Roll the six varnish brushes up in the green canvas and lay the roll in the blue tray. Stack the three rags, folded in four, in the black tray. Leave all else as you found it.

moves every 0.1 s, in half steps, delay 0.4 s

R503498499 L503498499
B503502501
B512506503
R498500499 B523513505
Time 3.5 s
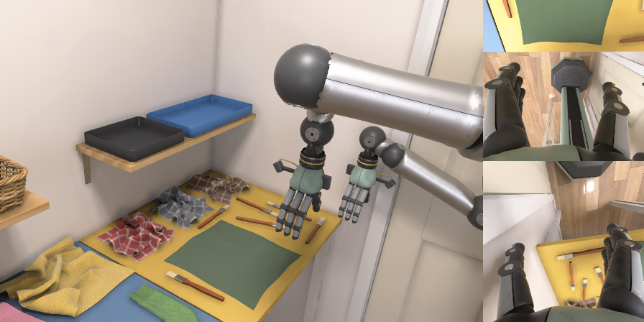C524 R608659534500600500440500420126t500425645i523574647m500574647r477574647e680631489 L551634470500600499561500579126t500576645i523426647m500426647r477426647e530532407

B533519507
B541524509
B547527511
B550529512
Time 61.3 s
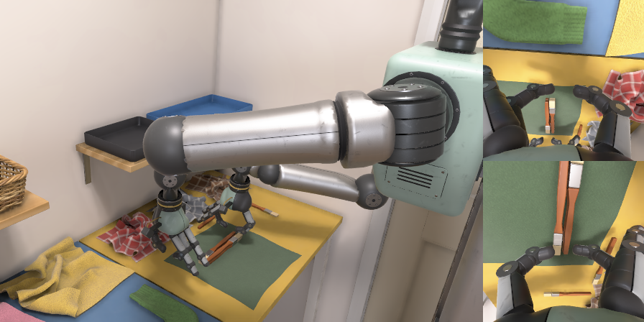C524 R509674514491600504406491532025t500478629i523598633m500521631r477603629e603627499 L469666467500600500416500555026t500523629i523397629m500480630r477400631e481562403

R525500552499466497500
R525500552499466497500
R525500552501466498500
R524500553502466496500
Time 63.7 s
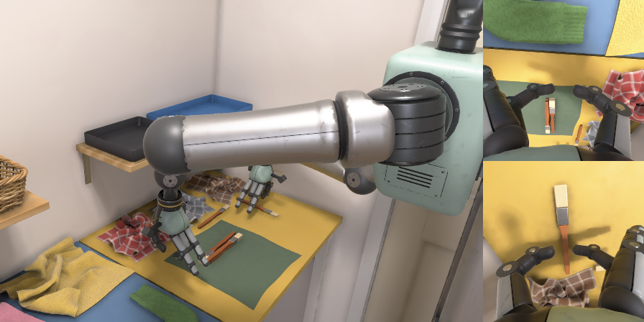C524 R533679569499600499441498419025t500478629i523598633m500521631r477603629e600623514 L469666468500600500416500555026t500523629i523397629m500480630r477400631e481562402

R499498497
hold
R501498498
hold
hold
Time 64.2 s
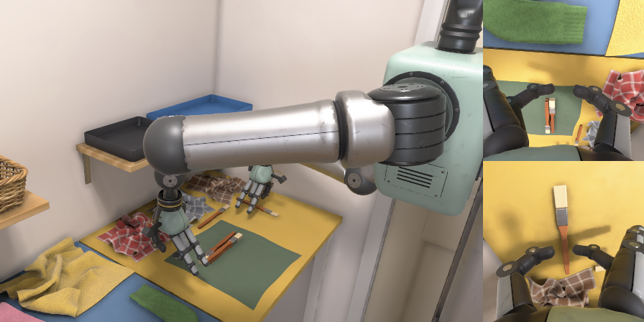C524 R532679569499600499441498419025t500478629i523598633m500521631r477603629e600623514 L469666468500600500416500555026t500523629i523397629m500480630r477400631e481562402

R503506499
R504516497
R502522496
R501526498
R503524499
R503518499500498500500
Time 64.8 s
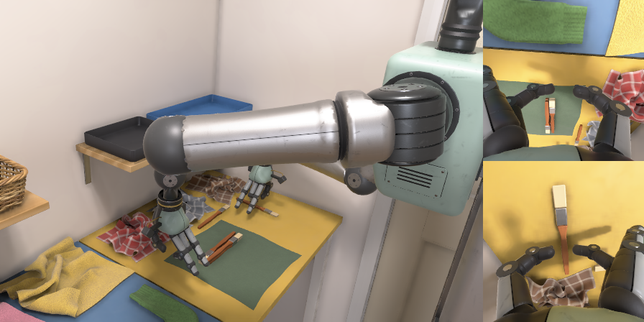C524 R532680569499600499441498419025t500478629i523598633m500521631r477603629e601623514 L469666467500600500416500555026t500523629i523397629m500480630r477400631e481562402

R503510499
R500506500
hold
R501500498i500506495
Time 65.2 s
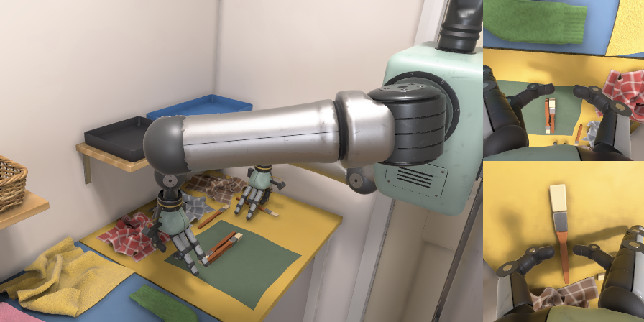C524 R532686568499600499441498419025t500478629i523598633m500521631r477603629e602623516 L469666468500600500416500555026t500523629i523397629m500480630r477400631e481562402

hold
Ri500504496
Rt500501500m500498500
Rt500505500i500501499m500495500
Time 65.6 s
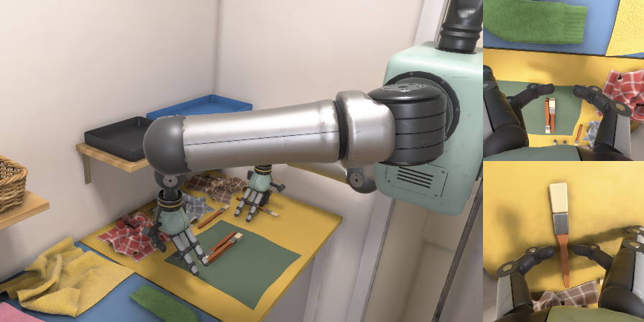C524 R532687568499600499441498419025t500478629i523598633m500521631r477603629e602623516 L469666467500600500416500555026t500523629i523397629m500480630r477400631e481562402

hold
Rm500495500
Rt500503500m500495500
Rt500503500m500495500
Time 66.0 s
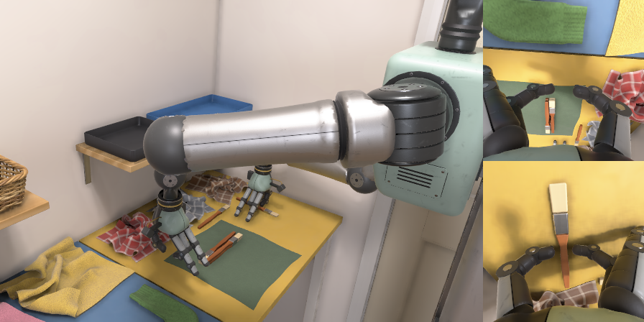C524 R532688568499600499441498419024t500478629i523600632m500520631r477603629e603623516 L469666467500600500416500555026t500523629i523397629m500480630r477400631e481562403

Rt500500501m500499500
Rt500500499i500501499m500498498r500498501
Rt500501498i500498502m500496497r500494505
Ri500495504r500494505
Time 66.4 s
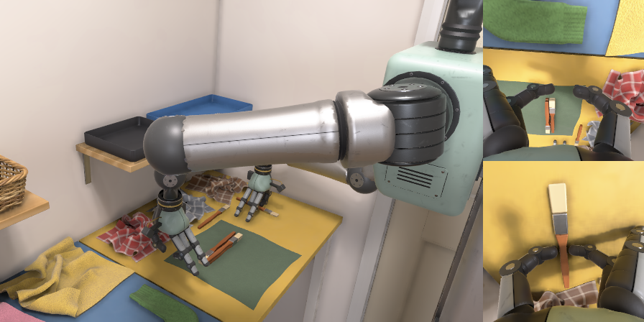C524 R532688568499600499441498419014t500482629i523601631m500514631r477603629e603623516 L469666467500600500416500555026t500523629i523397629m500480630r477400631e481562403

Rt500502499i500494505m500495498r500494505
Ri500493505r500494505
Rr500494505
Rt500503500i500494504m500496499r500494505
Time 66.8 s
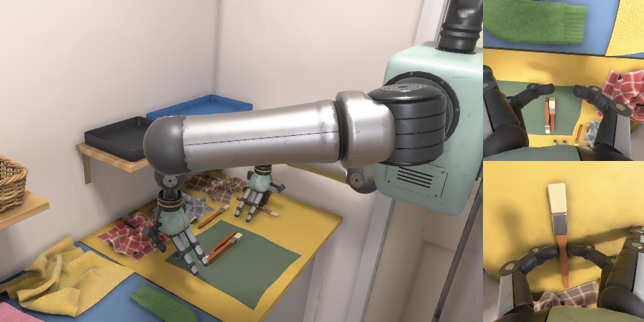C524 R532688568499600499441498419013t500482628i523599632m500513630r477599632e603623516 L469666468500600500416500555026t500523629i523397629m500480630r477400631e481562403

Ri500493505r500493505
hold
R504498500
R504496500t500503499i500493504m500494498r500493505
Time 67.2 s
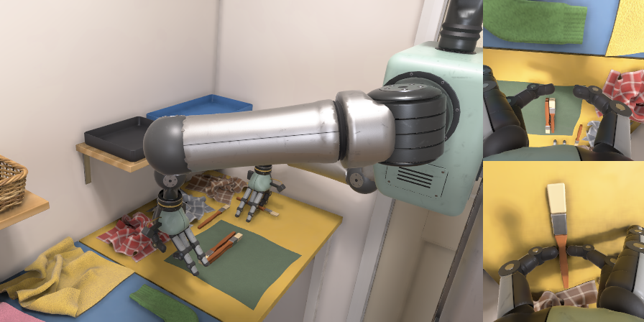C524 R532687568499600498442498419013t500482628i523596635m500513630r477596634e602623516 L469666467500600500416500555026t500523629i523397629m500480630r477400631e481562402

R503490499i500493504r500493504
R503484499
R504478497i500493504r500496503
R503474495i500494503r500495503
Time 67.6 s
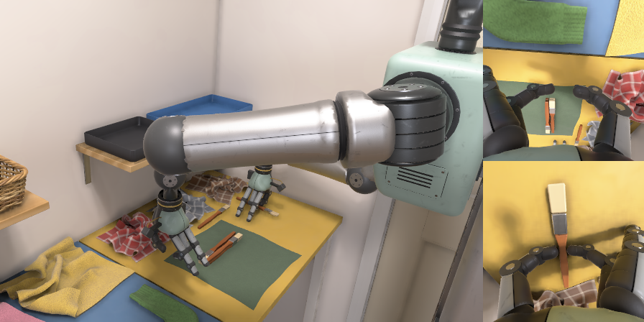C524 R532687568498600498441497419012t500483629i523593637m500513631r477593637e602623516 L469666467500600500416500555026t500523629i523397629m500480630r477400631e481562403

R503468481500502500500
R503464470500504500500r500499500
R497466455500510500500i500499501r500500499 L501498498
R491472448500516500500r500499500
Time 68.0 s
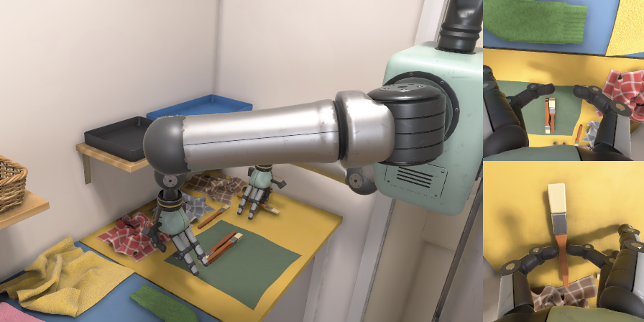C524 R532683568499600498441498419012t500483629i523586641m500513631r477588640e602623515 L469666468500600500416500555026t500523629i523397629m500480630r477400631e481562403

R484482449500524500500
R478490452499532502500
R474496455499534502500
R474496455501534503500
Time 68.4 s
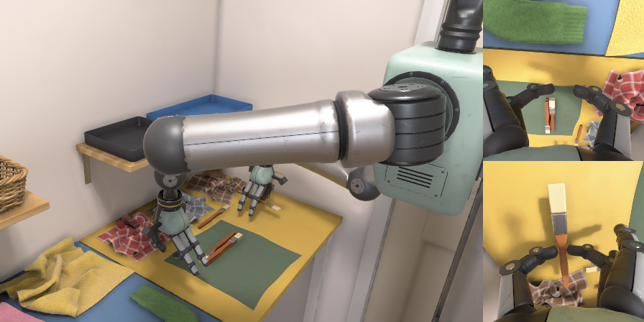C524 R532676559498600499436498423012t500483629i523583643m500513631r477584642e601625506 L469666467500600500416500555026t500523629i523397629m500480630r477400631e481562402

R477496454501532503500
R475496453498532504500
R472496454498534504500
R474496455500534504500
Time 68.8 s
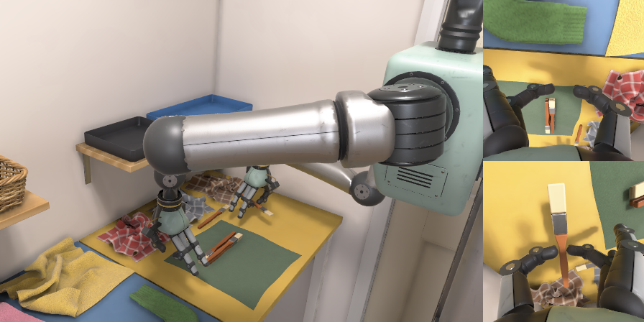C524 R526675549497600499419497442012t500483629i523582643m500513631r477583642e602626502 L469666467500600500416500555026t500523629i523397629m500480630r477400631e481562403

R476496456501532503500
R475498453499534502500
R474496455498534504500
R474496455500534504500
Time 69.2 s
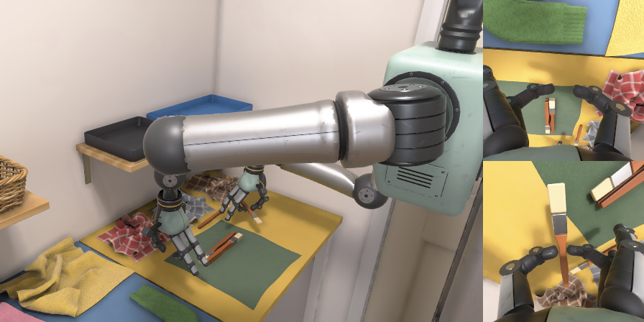C524 R520674539494600500407495464012t500483629i523582643m500513631r477583642e603627500 L469666467500600500416500555026t500523629i523397629m500480630r477400631e481562403

R475496453501534503500
R477496454499532502500
R474496455498532504500
R474496455498534504500
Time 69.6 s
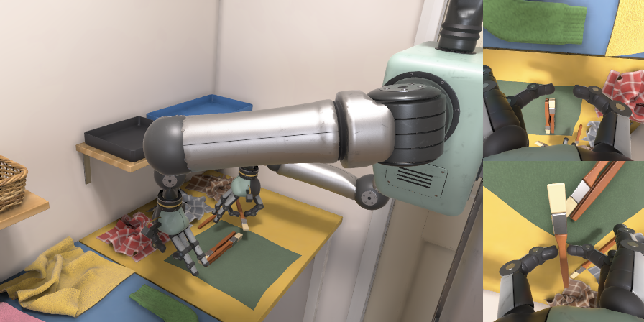C524 R514673529492600501401493489012t500483629i523582643m500513631r477583642e603627499 L469666467500600500416500555026t500523629i523397629m500480630r477400631e481562403

R476494456501534503500
R475494453501534503500
R474496455498532504500
R474496455498532504500
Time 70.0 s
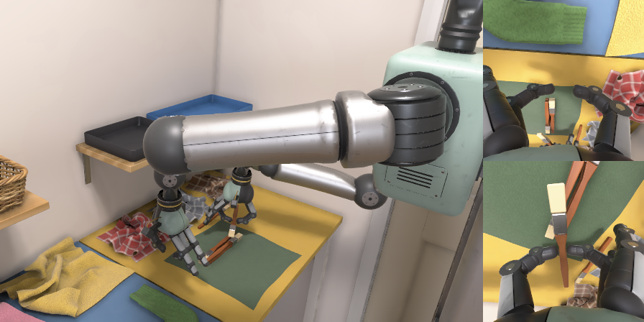C524 R508673518492600503402491515012t500483629i523582643m500513631r477583642e601626499 L469666467500600500416500555026t500523629i523397629m500480630r477400631e481562403

R479502459501530503500
R481508463501526503500
R488518476499518502500
R493528487499510502500
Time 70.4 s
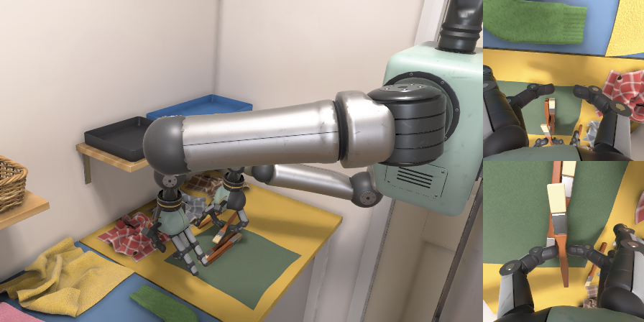C524 R502672508491599505409490540012t500483629i523582643m500513631r477583642e597624499 L469666467500600500416500555026t500523629i523397629m500480630r477400631e481562403

R500532496
R503528499
R503518499
R503508499
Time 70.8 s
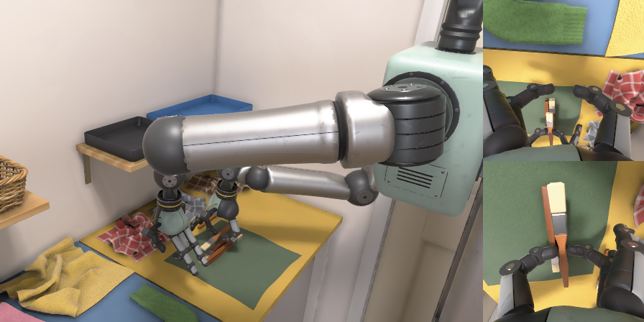C524 R499677502491599506416489552012t500483629i523582643m500513631r477583642e594623498 L469666467500600500416500555026t500523629i523397629m500480630r477400631e481562403

hold
R504500502
hold
hold
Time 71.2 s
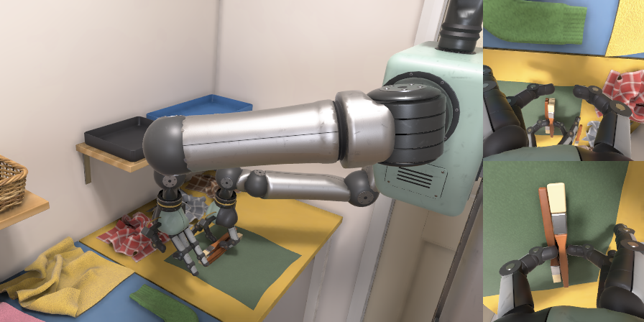C524 R499681502490599506416489553012t500483629i523582643m500513631r477583642e595623497 L469666467500600500416500555026t500523629i523397629m500480630r477400631e481562403

hold
hold
hold
hold
R504498502
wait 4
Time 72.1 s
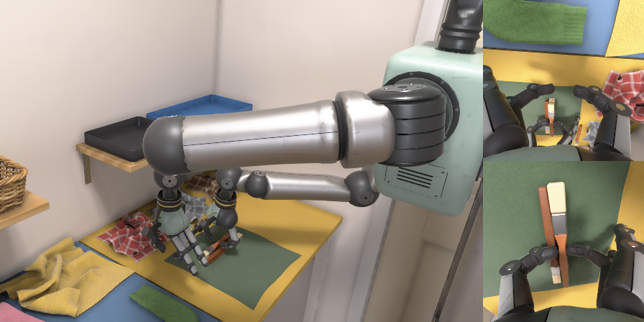C524 R499682502490599506416488552012t500483629i523582643m500513631r477583642e595624497 L469666467500600500416500555026t500523629i523397629m500480630r477400631e481562403

R502500501
hold
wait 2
Rt500502499m500497499
Rt500501500m500499500
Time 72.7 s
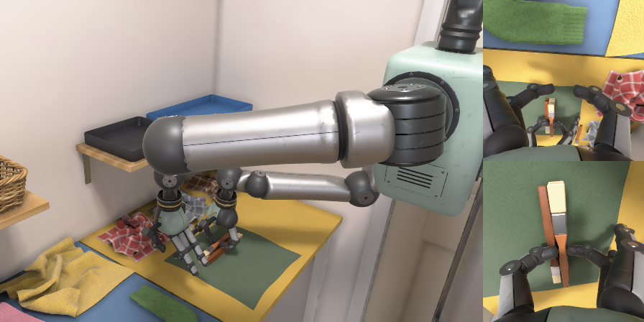C524 R499682503490599506416489552012t500483629i523582643m500513631r477583642e595624497 L469666467500600500416500555026t500523629i523397629m500480630r477400631e481562403

Rt500499500m500501500
hold
Rt500498500m500501499
Rt500498500
Rt500494500i500501499m500505499r500501499
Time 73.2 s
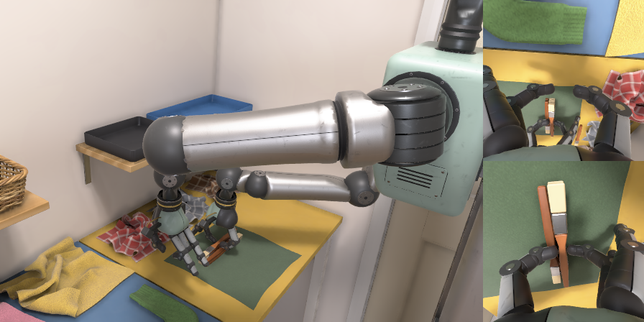C524 R499682503490599506416488552013t500482629i523582643m500514632r477583642e595624497 L469666467500600500416500555026t500523629i523397629m500480630r477400631e481562403

Rt500496500i500511494m500506500r500510494
Rt500498500i500515491m500505500r500513492
Rt500501500i500515490m500502500r500512492
Rt500501500r500510493
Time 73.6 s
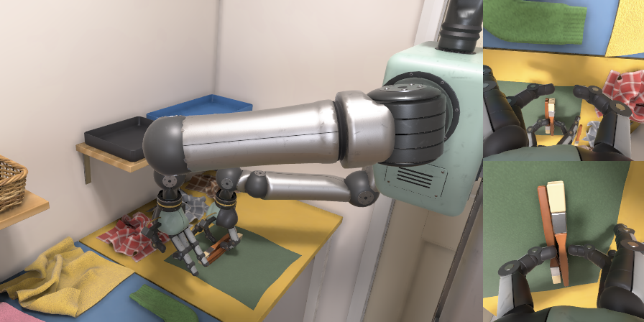C524 R499682503490599506416488552017t500480629i523582643m500515631r477583642e595624497 L469666467500600500416500555026t500523629i523397629m500480630r477400631e481562403

Ri500504496r500508494
Ri500504497
Rr500503497
Ri500503498
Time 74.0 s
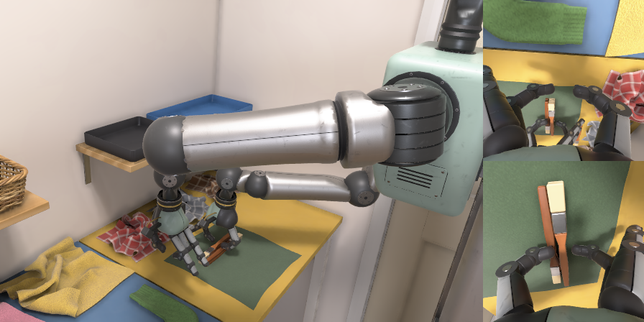C524 R499682503490599506416488552023t500478629i523597634m500520631r477596634e595624497 L469666467500600500416500555026t500523629i523397629m500480630r477400631e481562403

Ri500504496
Ri500504496r500501499
R503496499
R503490499
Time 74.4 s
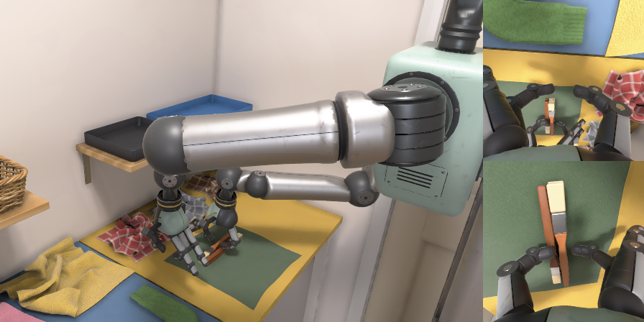C524 R499682503490599506416488552023t500479629i523599633m500520631r477601630e595624497 L469666467500600500416500555026t500523629i523397629m500480630r477400631e481562403

R502482501
R502472505
R503470515
R505476532
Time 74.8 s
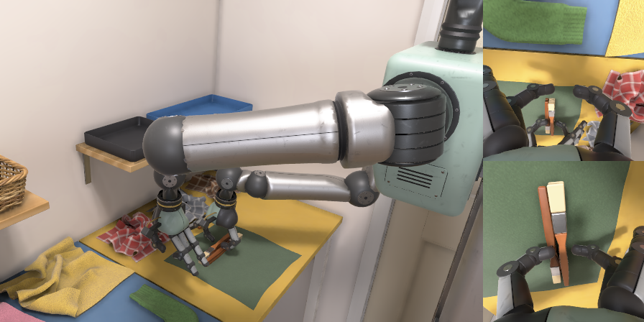C524 R499681502490599506416489552023t500479629i523602629m500520631r477602629e595624497 L469666467500600500416500555026t500523629i523397629m500480630r477400631e481562403

R508484554502500501500
R508494574
R507500585501498503500
R508502588501496503500
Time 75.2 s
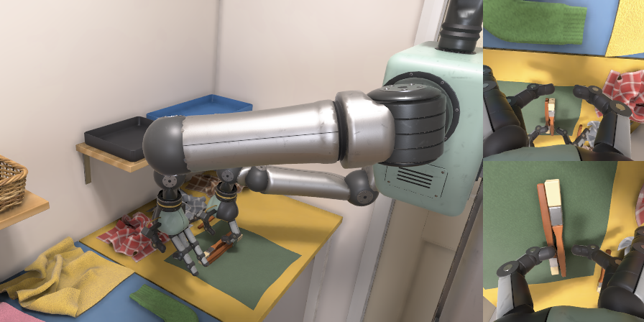C524 R499676506490599506416488552023t500479629i523603629m500520631r477602629e595623499 L469666467500600500416500555026t500523629i523397629m500480630r477400631e481562403

R509502591
R508500588503498504500
R504502582
R498506576
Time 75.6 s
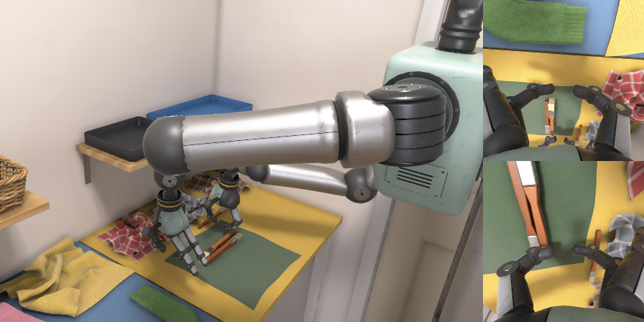C524 R500676524489599507415487551023t500479629i523603629m500520631r477602629e595623503 L469666467500600500416500555026t500523629i523397629m500480630r477400631e481562403

R488508561502498501500
R480510542
R479510527
R483506516
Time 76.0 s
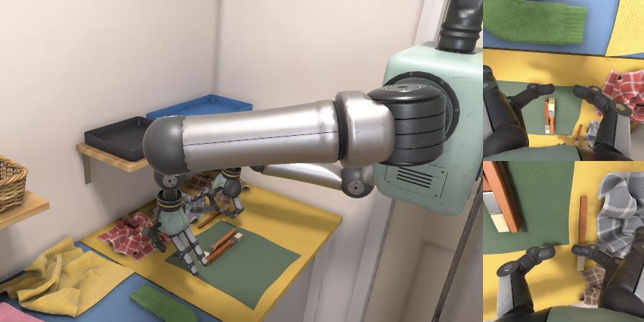C524 R500677542487599508415485550023t500479629i523603629m500520631r477602629e593621508 L469666467500600500416500555026t500523629i523397629m500480630r477400631e481562402

R492502507
hold
hold
hold
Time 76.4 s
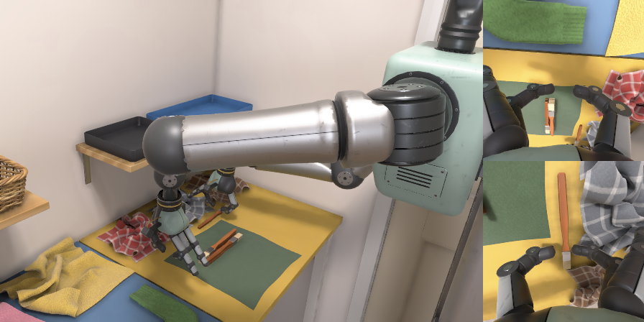C524 R495679549488599508414485549023t500479629i523603629m500520631r477602629e587617511 L469666467500600500416500555026t500523629i523397629m500480630r477400631e481562402

R503506504497502496500
R502514505495502493500
R501520507493502492500
R502524508493502492500
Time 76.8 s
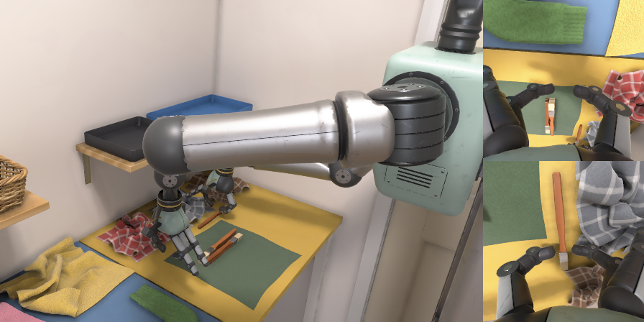C524 R495679550487599508414485549023t500479629i523603629m500520631r477602629e586617512 L469666467500600500416500555026t500523629i523397629m500480630r477400631e481562402

R504522505497500494500
R504518502499500497500
R503514499
R503508499
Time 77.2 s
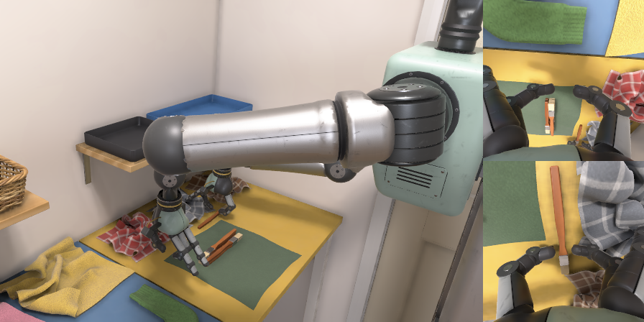C524 R495684551494600504414493551023t500479629i523603629m500520631r477602629e581613514 L469666467500600500416500555026t500523629i523397629m500480630r477400631e481562402

hold
hold
Rm500499500
Rt500504501m500496500
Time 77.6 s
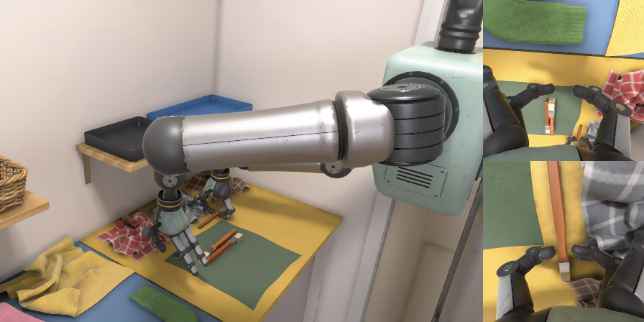C524 R495687551495600504414494551023t500479629i523603629m500520631r477602629e580611515 L469666467500600500416500555026t500523629i523397629m500480630r477400631e481562402

Rm500495500
Rm500495500
Rt500503500m500495500
Rt500503500m500495500
Rt500499500m500498499
Rt500502499i500497503m500495497r500498502
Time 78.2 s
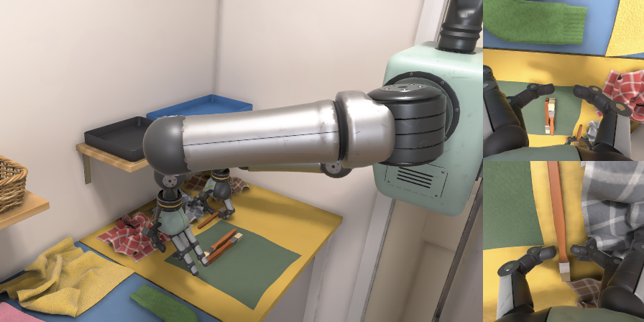C524 R495687551495600504414494551017t500482629i523603629m500516631r477602629e580611515 L469666467500600500416500555026t500523629i523397629m500480630r477400631e481562402

Rt500503499i500494505m500494497r500495504
Rt500503499i500494505m500494497r500494505
Ri500494505r500494505
Ri500494505r500494505
Ri500494505r500493505
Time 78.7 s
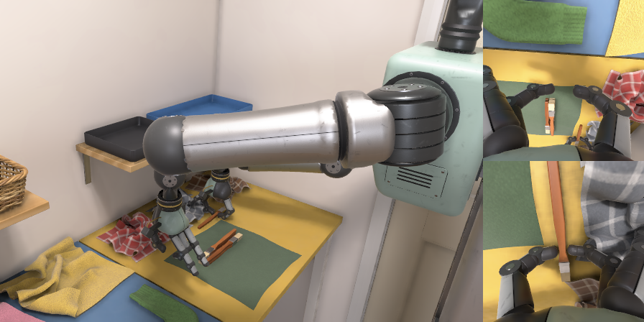C524 R495687551495600504414494551013t500482628i523602630m500513631r477602630e580611515 L469666467500600500416500555026t500523629i523397629m500480630r477400631e481562402

Ri500493505r500493505
hold
Rt500503499i500496503r500493504
Ri500495503r500493504
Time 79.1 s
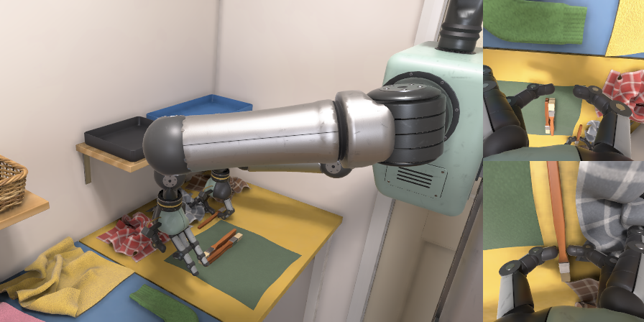C524 R495687551495600504414494551012t500483628i523595635m500513630r477595635e580611515 L469666467500600500416500555026t500523629i523397629m500480630r477400631e481562402

hold
R505498498i500497502r500493504
R508494498i500495503
R508488498
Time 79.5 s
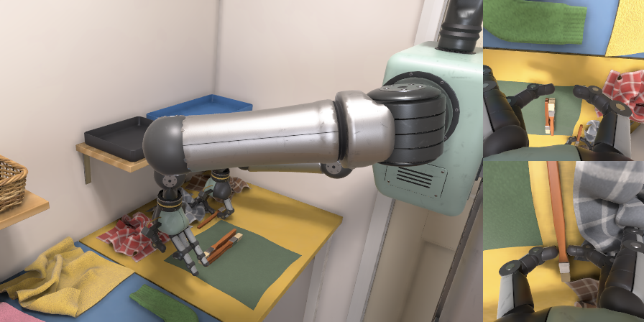C524 R494687552494600504414493551012t500483629i523593637m500513630r477592637e580612514 L469666467500600500416500555026t500523629i523397629m500480630r477400631e481562402

R505484498498500499500
R506480497500500500500i500496502r500496503
R513478493501500503500
R516476491502500505500
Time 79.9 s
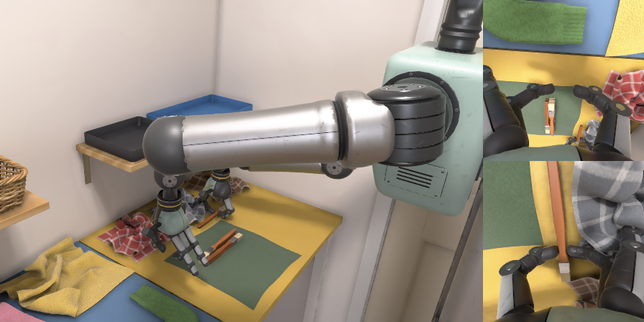C524 R495686551494600504414493551012t500483629i523589640m500513630r477587640e581612514 L469666467500600500416500555026t500523629i523397629m500480630r477400631e481562402

R519476490503500506500i500497502
R516482491504500505500
R511488492503500504500
hold
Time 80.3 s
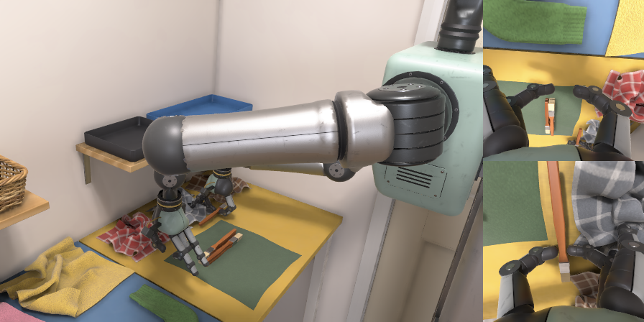C524 R496682550493600504414492551012t500483629i523585642m500513630r477583643e585616512 L469666467500600500416500555026t500523629i523397629m500480630r477400631e481562402

R503496499
Ri500501499
hold
R505496496
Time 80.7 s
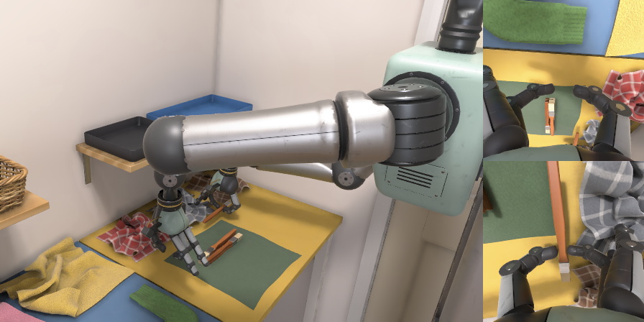C524 R499679548489599507415488551012t500483629i523583643m500513630r477582643e589619511 L469666467500600500416500555026t500523629i523397629m500480630r477400631e481562402

R507490490i500499500
R509482478
R514476457
R515474438
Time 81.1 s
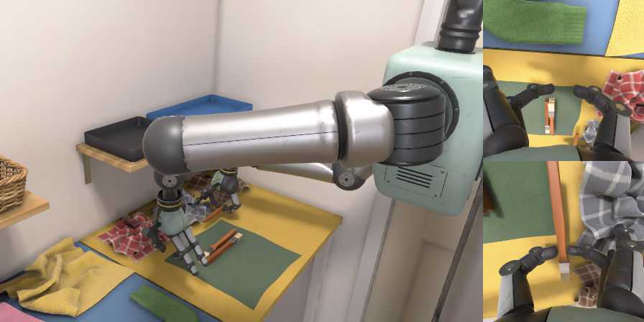C524 R499679548490599506415488551012t500483629i523583643m500513630r477582643e589619510 L469666467500600500416500555026t500523629i523397629m500480630r477400631e481562402

R515484424501502498500
R512492413
R511496411498502499500
R509498410498504499500
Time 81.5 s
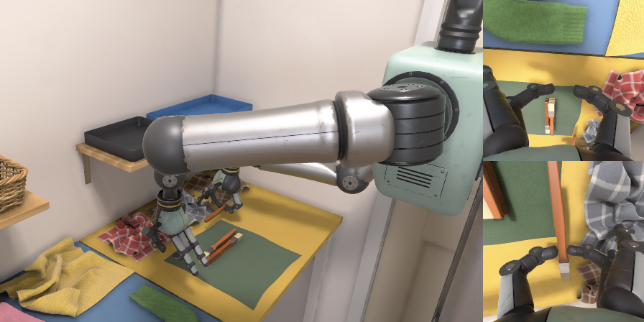C524 R501675541489599506415488551012t500483629i523582643m500513630r477582643e593622507 L469666467500600500416500555026t500523629i523397629m500480630r477400631e481562402

R508500412
R509502419500502500500
R508510434
R506518458
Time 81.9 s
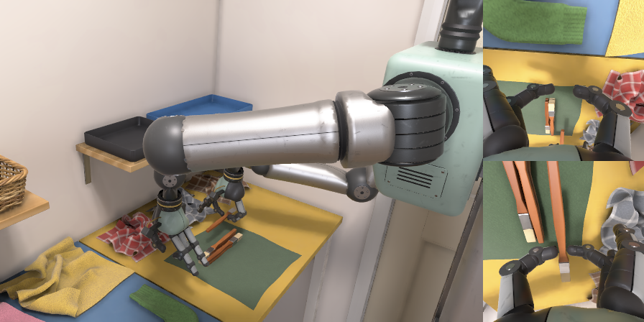C524 R503673522490599507416488552012t500483629i523582643m500513630r477582643e598624502 L469666467500600500416500555026t500523629i523397629m500480630r477400631e481562403

R503522477
R502524492
R503516499
R504508500
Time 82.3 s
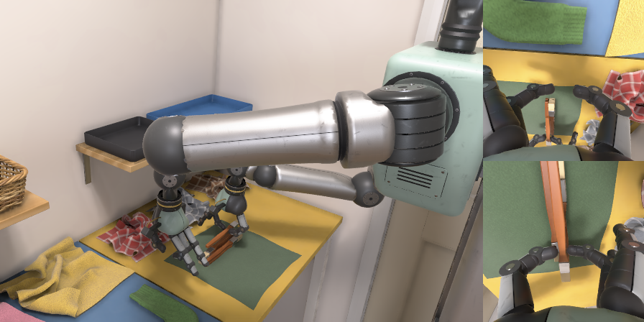C524 R505675506491599507416488554012t500483629i523582643m500513630r477582643e600626500 L469666467500600500416500555026t500523629i523397629m500480630r477400631e481562403

hold
R504500502
hold
hold
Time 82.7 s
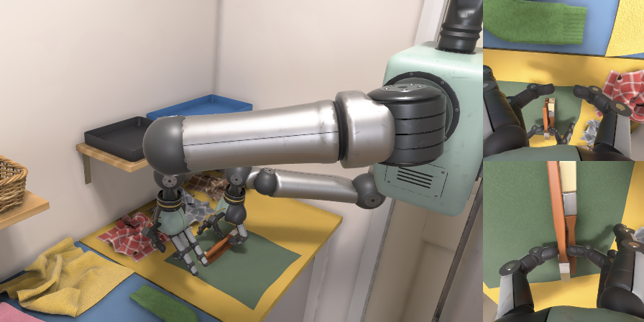C524 R505679504491599507416488554012t500483629i523582643m500513630r477582643e601626499 L469666467500600500416500555026t500523629i523397629m500480630r477400631e481562403

R502500501
hold
hold
hold
